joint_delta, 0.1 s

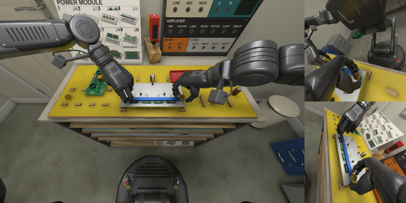R joints 144 54 -124 133 89 -42 31, 414 -121 77, 0 0 -100, 66 75 0, 28, tips 14 25 124, 24 68 125, 6 68 125, -10 40 63, -22 39 57. L joints 127 41 -112 102 144 -73 -84, 417 119 75, 0 0 -100, 65 76 0, 28, tips 15 -25 124, 24 -68 126, 7 -69 125, -10 -40 62, -21 -39 58. Torso joints 149. Base. Head 0 45. Camera 179 0 410, 54 0 -84, 0 -100 0

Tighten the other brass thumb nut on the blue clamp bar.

R371537630438656454167501t500500500i500500500m500499500r500500502l501500501 L554546444566487627646501t500500500i500500500m500500500r500501502l500500502 B500500500
